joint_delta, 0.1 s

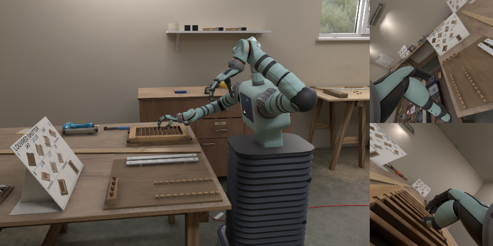R joints 15 64 -23 118 -7 -46 98, 552 -328 874, 68 4 -73, 73 -6 68, 15, tips 13 25 104, 19 52 105, 5 53 105. L joints 148 117 -88 127 146 -131 104, 342 374 1200, 0 0 -100, -94 -34 1, 81, tips 13 10 103, 18 -89 104, 3 -90 105. Torso joints 198. Base. Camera 630 1552 1441, -11 -95 -28, -99 12 0

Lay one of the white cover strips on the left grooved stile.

R495506505508506497501501t500499500i500501500m500501500 L500500499500499501499500 B500500500
